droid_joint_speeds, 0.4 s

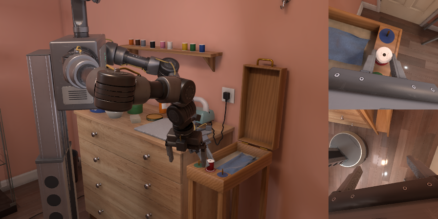R joints 90 71 -100 116 -66 1 71, 442 -396 1006, 13 25 -96, 89 -45 0, 110. L joints 77 -5 -125 72 -19 -23 -65, 581 -118 859, 43 -46 -78, -73 -69 0, 33. Torso joints 839. Base. Camera 288 -1469 1519, 7 96 -29, 100 -8 -2

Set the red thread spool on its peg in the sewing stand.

[0.00, 0.00, 0.00, -0.01, 0.00, 0.00, -0.01, 0.00, 0.01, 0.01, 0.00, 0.01, -0.01, 0.01, 0.00, 0.53, 0.000, 0.000, 0.000, 0.000]
